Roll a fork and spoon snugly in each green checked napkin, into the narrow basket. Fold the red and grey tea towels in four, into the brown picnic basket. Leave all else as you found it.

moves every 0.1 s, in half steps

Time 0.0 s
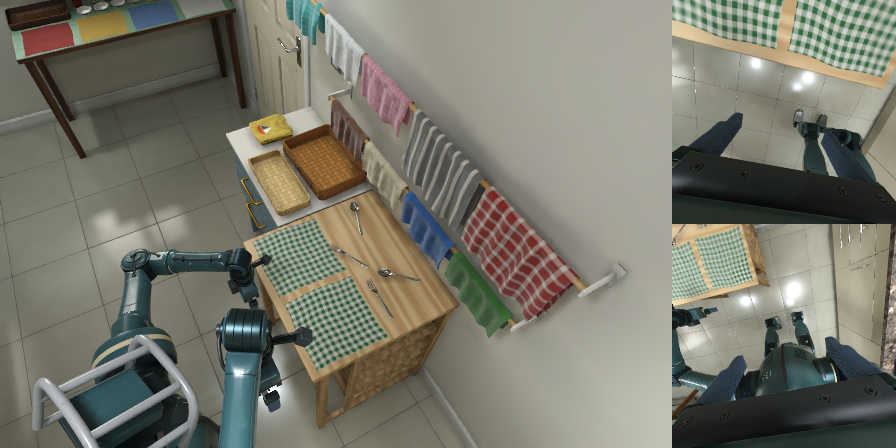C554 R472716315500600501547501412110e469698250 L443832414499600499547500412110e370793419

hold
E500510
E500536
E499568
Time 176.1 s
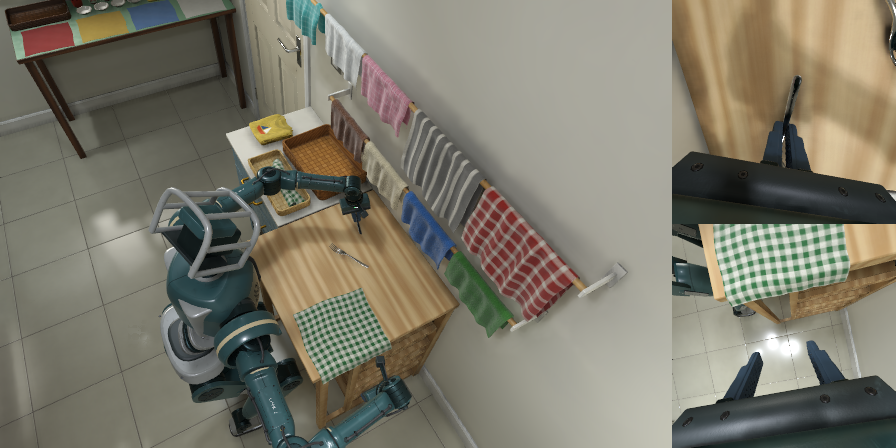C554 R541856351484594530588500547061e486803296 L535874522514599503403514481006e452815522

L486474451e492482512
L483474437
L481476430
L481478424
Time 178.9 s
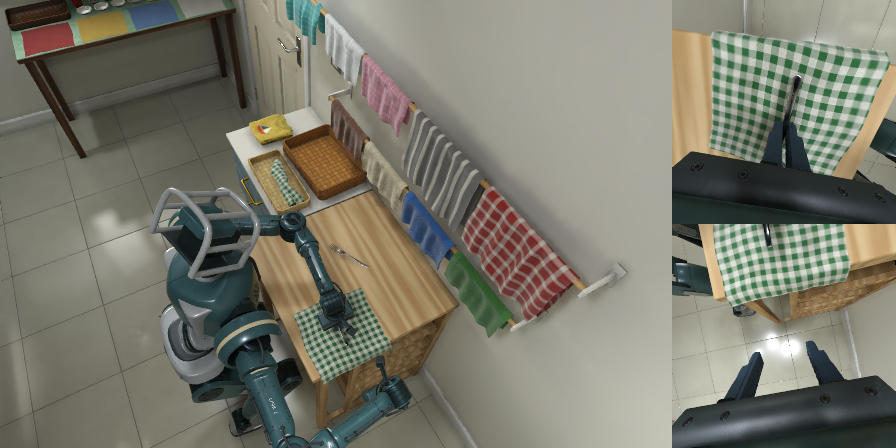C554 R541856351484594530588500547060e486803296 L515866404513599506410514459006e476811469

L500500494e500492497
hold
L500498500500498500500
hold
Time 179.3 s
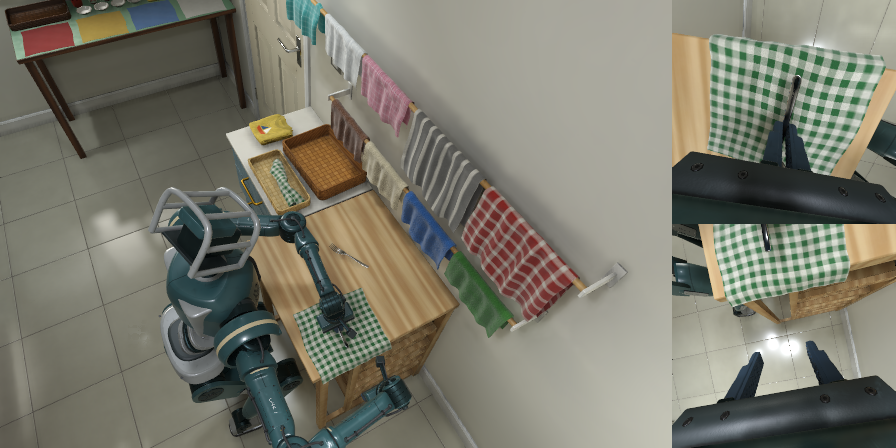C554 R541856351484594530588500547060e486803296 L515866403513599506410514458006e476810468

hold
hold
L503500503 B498500500
L509500505 B495500500
L514500508 B492500500
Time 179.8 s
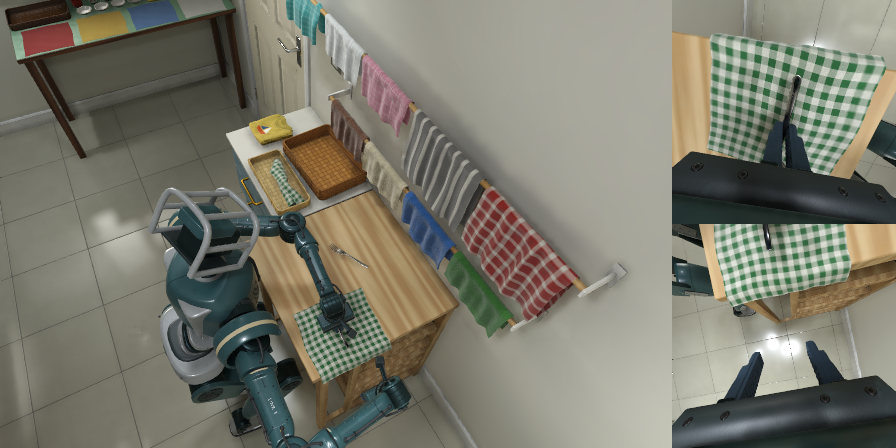C554 R540856351484594530588500547060e485803295 L515866403513599506410514458006e476810468

L519500509 B490500500
L522500512 B488500500
L523500514 B486500500
L522500512 B486500500
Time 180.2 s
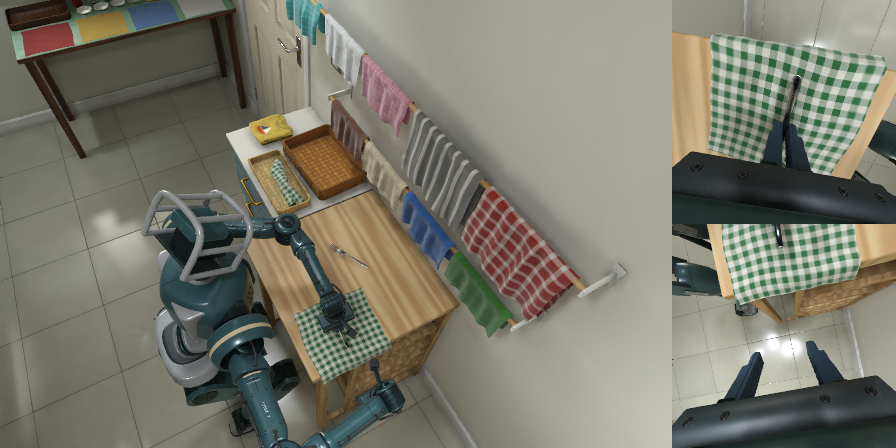C554 R537856349484594530588500547060e481803293 L515866403513599506410514458006e471810466

L520498511 B487500500
L519500509 B490500500
L513500507 B493500500
L506500503 B497500500
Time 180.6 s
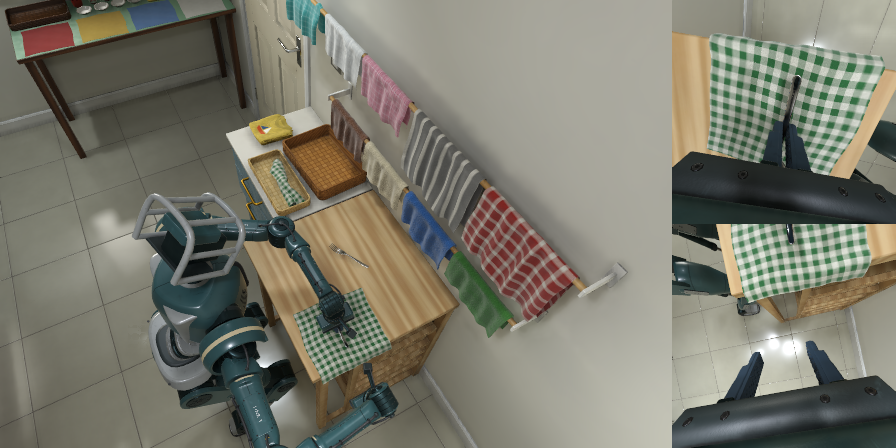C554 R532856346484594531588500547060e477803291 L515866403513599506410514458006e467810463

hold
hold
hold
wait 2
L500500503 B500499500
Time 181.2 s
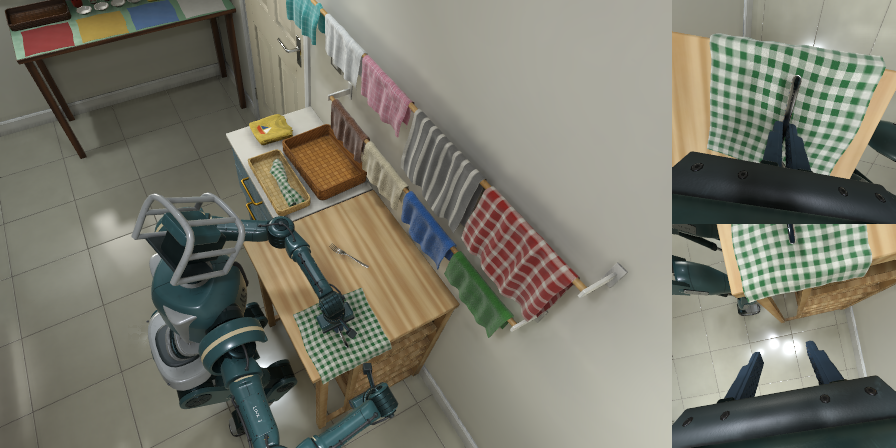C554 R532856346484594530588500547060e477803291 L515866403513599506410514458006e467810463

L499500507 B499497500
L499500510 B498495500
L499500513 B497494500
L498500517 B497492500
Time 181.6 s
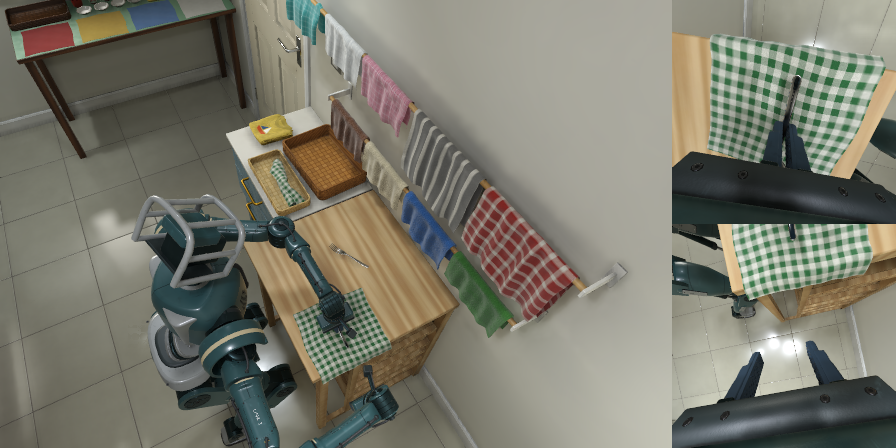C554 R532856344484594531588500547060e477803289 L515866403513599506410514458006e467810463

L496500521 B497491500
L496500521 B496489500
L496500524 B495488500
L496500527 B495487500
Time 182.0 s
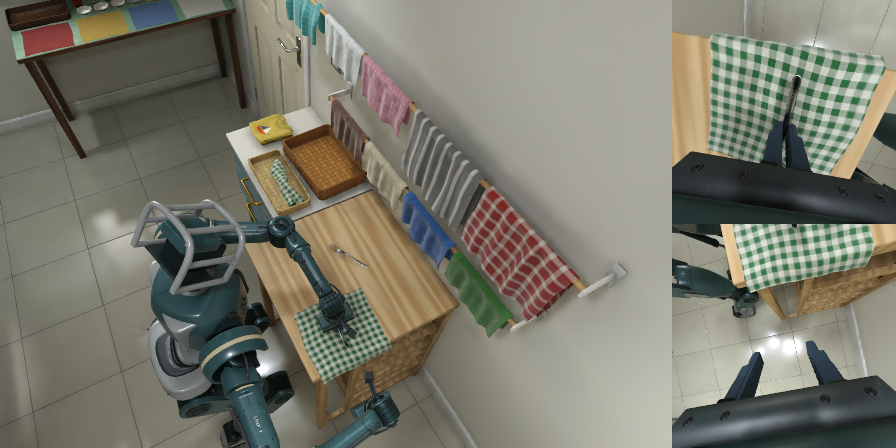C554 R533856340484594530588500547060e478803284 L515866403513599506410514458006e468811463

L497500530 B495486500
L495500531 B495485500
L494500533 B495484500
L495500531 B494484500
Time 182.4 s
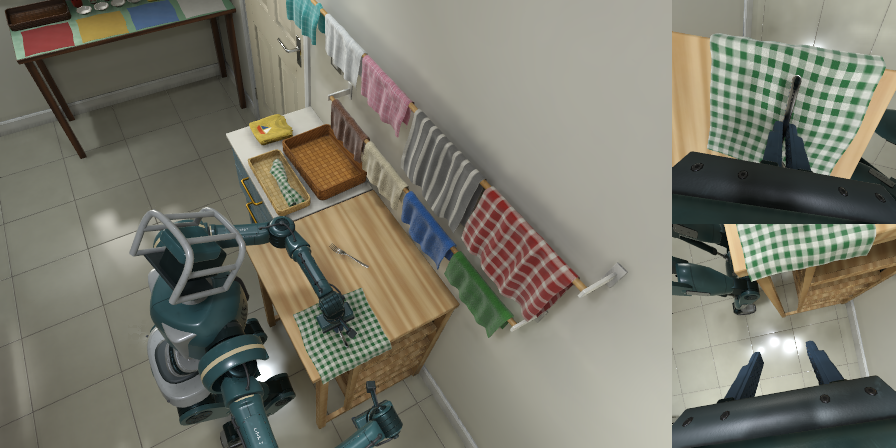C554 R534856333484594531588500547060e479803277 L515866403513599506410514458006e468811463

L495500531 B494485500
L495498531 B494485500
L495498531 B495485499
L497500530 B495485499
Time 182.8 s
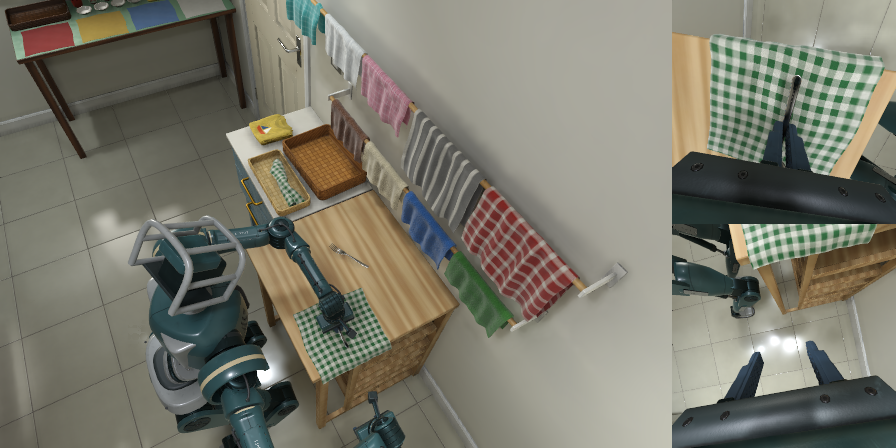C554 R535856326484594531588500547060e480803271 L515866403513599506410514458006e467811463

L495500528 B495486500
L497500527 B495488500
L496500524 B496489500
L498500520 B497490500
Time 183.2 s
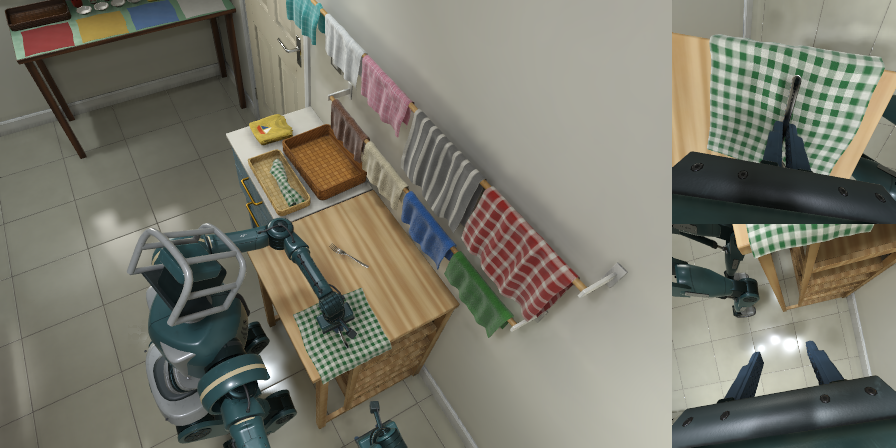C554 R535856320484594531588500547060e480803265 L515866403513599506410514458006e466811462

L498500517 B497492500
L498500514 B497493500
L497500511 B498495500
B499497500
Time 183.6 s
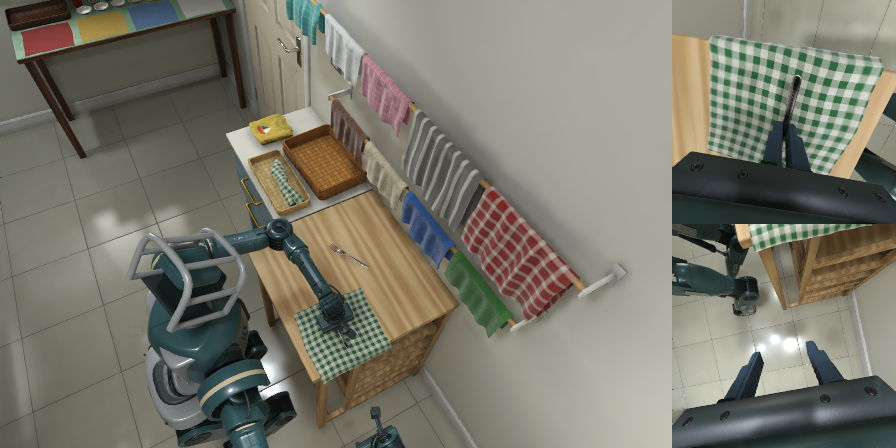C554 R536856317484594531588500547060e481803261 L515866402513599506410514458006e466812462

L500500506
L499500507 B500499500
L497500509 B500498500
L496500507 B500496500
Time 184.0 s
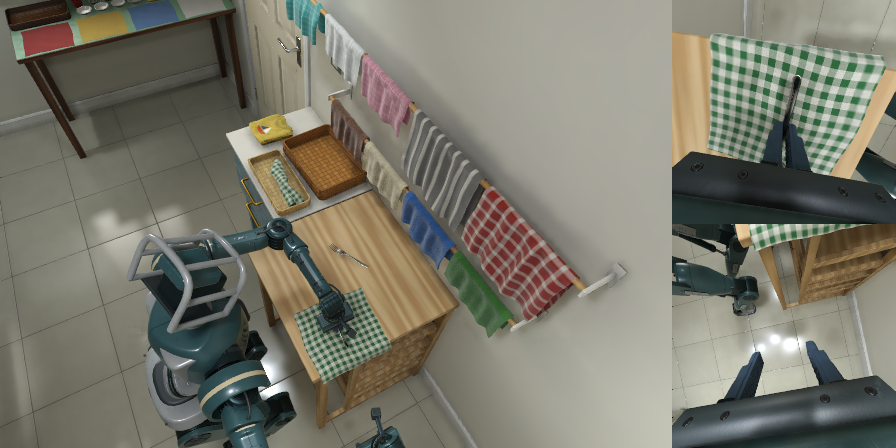C554 R536856316484594531588500547060e481803261 L515866403513599506410514458006e466812462

L495500509 B500495500
L495500511 B500493500
L492500514 B500492500
L491500516e493494516 B500490500
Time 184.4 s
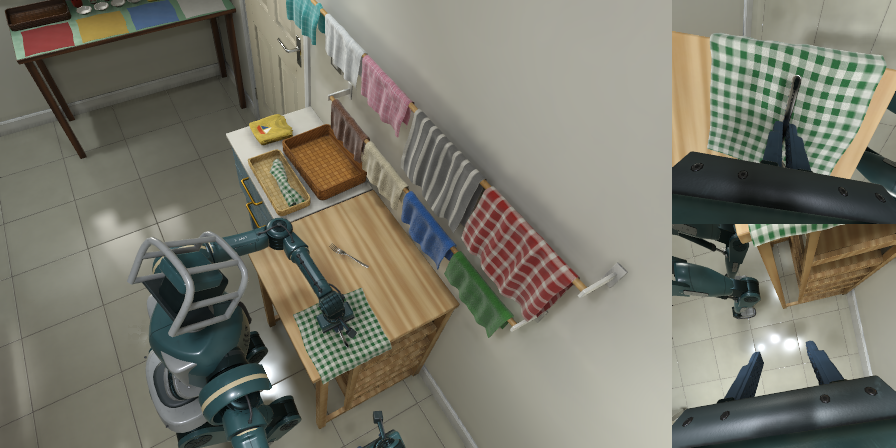C554 R537856314484594531588500547060e482803259 L515866403513599506410514458006e466812462

L491500519e492492517 B500489500
L489498523 B500488500
L487500523 B500487500
L485502527 B500485500
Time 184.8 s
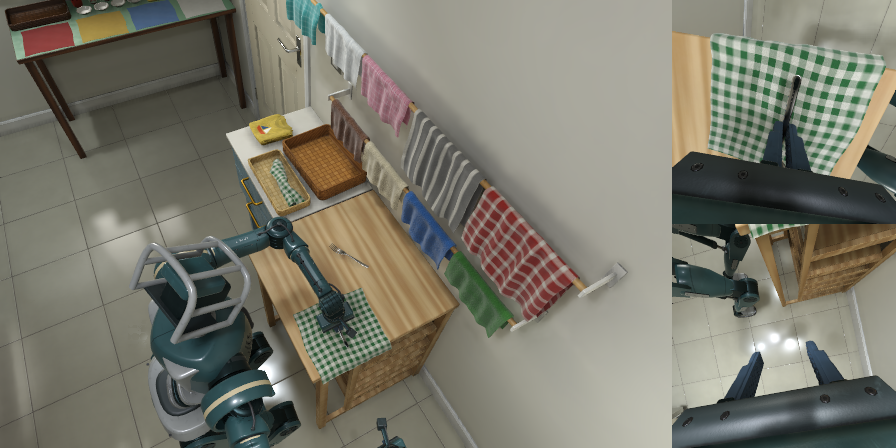C554 R539856310484594530588500547060e485802254 L515866403513599506410514458006e466811463

L485500527 B500485500
L485498527 B500485500
L484500529 B500484500
L484500529 B500483500
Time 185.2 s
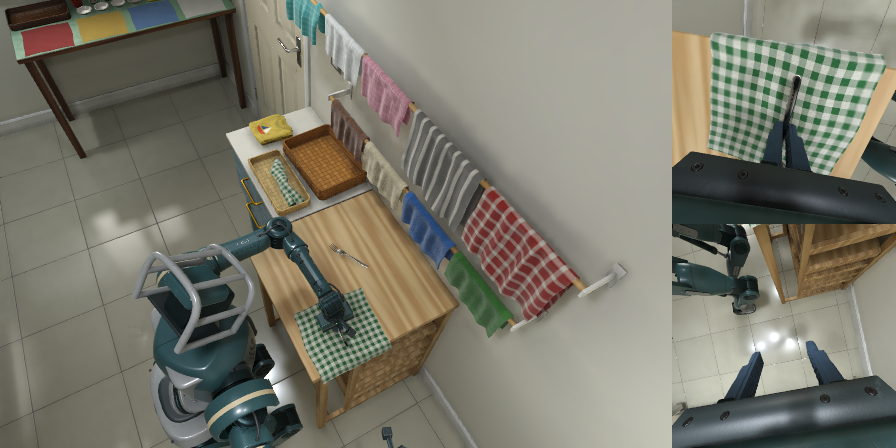C554 R543856304484594530588500547060e488802248 L515866404513599506410514458006e465811462

L484500529 B500483500
L484500532 B500483500
L485500530 B500483500
L484500529 B500483500
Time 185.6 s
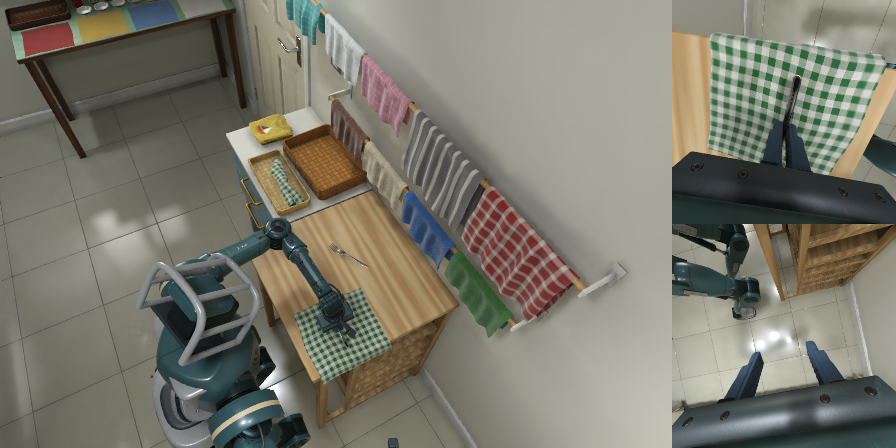C554 R546856297484594531588500547060e491802242 L515866403513599506410514458006e465811462

L484500529 B500483500
L484500529 B500484500
L485500527 B500485500
L487500526 B500486500
